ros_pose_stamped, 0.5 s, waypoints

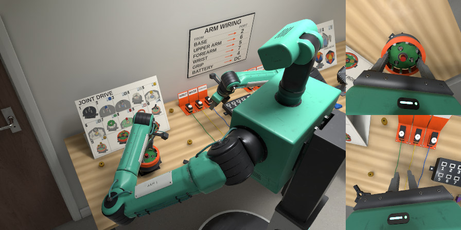R 473 -223 945, 34 3 -94, 8 -100 0, 23. L 516 206 902, 1 0 -100, -34 94 -1, 83. Base. Camera -191 769 1996, 50 -52 -69, -72 -70 1
right_pose: {position: {x: 0.4732, y: -0.2229, z: 0.9453}, orientation: {x: -0.984, y: -0.040, z: -0.173, w: 0.006}}
right_gripper: {position: 0.0230}
left_pose: {position: {x: 0.5161, y: 0.2063, z: 0.9024}, orientation: {x: -0.174, y: 0.985, z: -0.003, w: 0.006}}
left_gripper: {position: 0.0831}
base: {forward: 0.0000, left: 0.0000, turn_left: 0.000}

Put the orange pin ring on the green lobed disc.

right_pose: {position: {x: 0.4727, y: -0.2224, z: 0.9452}, orientation: {x: -0.984, y: -0.040, z: -0.172, w: 0.006}}
left_pose: {position: {x: 0.5158, y: 0.2064, z: 0.8918}, orientation: {x: -0.169, y: 0.986, z: -0.001, w: 0.004}}
left_gripper: {position: 0.1100}
base: {forward: 0.0000, left: 0.0000, turn_left: 0.001}
